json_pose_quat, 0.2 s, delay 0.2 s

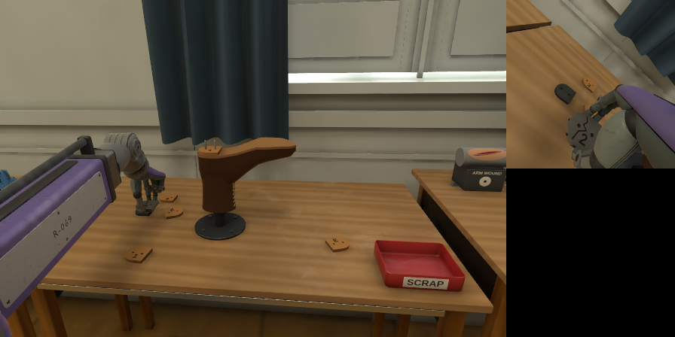R 664 77 85, 0 0 -100, 100 8 0, 49, tips 16 15 122, 24 79 123, 6 79 123, -8 28 65, -17 31 56. Camera -115 -392 513, 91 19 -36, 19 -98 -2
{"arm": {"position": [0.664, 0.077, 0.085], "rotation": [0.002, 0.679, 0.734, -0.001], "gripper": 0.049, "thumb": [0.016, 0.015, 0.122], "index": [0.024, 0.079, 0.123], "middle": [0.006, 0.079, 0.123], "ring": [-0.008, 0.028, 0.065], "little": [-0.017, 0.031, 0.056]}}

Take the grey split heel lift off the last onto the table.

{"arm": {"position": [0.661, 0.089, 0.017], "rotation": [0.002, 0.679, 0.734, 0.000], "gripper": 0.034, "thumb": [0.016, 0.026, 0.120], "index": [0.023, 0.072, 0.122], "middle": [0.006, 0.072, 0.122], "ring": [-0.008, 0.028, 0.064], "little": [-0.016, 0.031, 0.057]}}
